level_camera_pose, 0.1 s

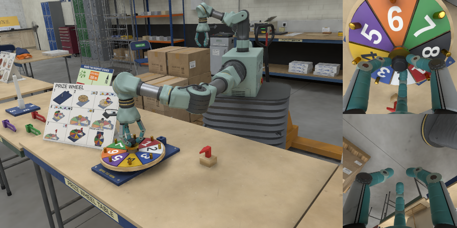R 214 274 2115, 0 100 0, -52 0 -85, 30, tips 0 -23 147, 20 12 147, -20 12 147. L -194 502 1059, 0 100 0, -44 0 90, 32, tips 0 23 146, 15 -19 146, -25 -4 146. Base. Camera 1404, -2 35 94, 100 6 0
R553568779500600500448500415030t500500500i500500500m500500500 L451626515500600500456500590032t500500500i500500500m500500500 B500500500

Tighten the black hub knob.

R553568779500600499448500415031 L451624515500600500457500590037t500504500i504499500m498497500
